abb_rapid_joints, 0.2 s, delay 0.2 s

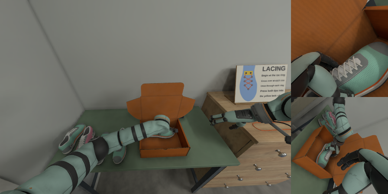R joints 41 90 -25 118 130 -64 -33, 443 -269 1064, 32 1 -95, 17 98 6, 58, tips 13 4 105, 18 75 106, 3 75 105. L joints 59 13 -54 82 50 -108 108, 540 -15 858, -1 0 -100, -99 -16 0, 43, tips 12 -10 105, 17 -67 105, 3 -65 105. Torso joints 260. Base. Camera 141 10 1403, 81 12 -58, 13 -99 -2
T_ROB_R: MoveAbsJ [41.3,89.9,-24.7,118.0,129.9,-64.4,-32.7], vmax, fine, tool0;
T_ROB_R: g_MoveTo 58.4;
T_ROB_R: Set_thumb [12.8,3.8,105.0];
T_ROB_R: Set_index [17.7,74.7,105.7];
T_ROB_R: Set_middle [3.4,75.0,105.3];
T_ROB_L: MoveAbsJ [59.0,13.2,-54.1,82.2,49.7,-108.5,108.4], vmax, fine, tool0;
T_ROB_L: g_MoveTo 43.3;
T_ROB_L: Set_thumb [12.0,-10.0,104.5];
T_ROB_L: Set_index [16.7,-66.9,105.3];
T_ROB_L: Set_middle [3.0,-65.0,105.1];
Set_torso [260.0];
Set_base [0.0,0.0,0.0];

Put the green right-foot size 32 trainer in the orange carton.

T_ROB_R: g_MoveTo 58.3;
T_ROB_R: Set_thumb [12.8,3.7,105.0];
T_ROB_R: Set_middle [3.4,75.1,105.3];
T_ROB_L: MoveAbsJ [58.5,13.1,-54.9,81.2,48.3,-106.4,107.9], vmax, fine, tool0;
T_ROB_L: g_MoveTo 28.5;
T_ROB_L: Set_thumb [16.0,-47.4,93.0];
T_ROB_L: Set_index [16.8,-40.5,98.3];
T_ROB_L: Set_middle [3.5,-52.0,101.3];
Set_base [0.0,0.2,0.0];
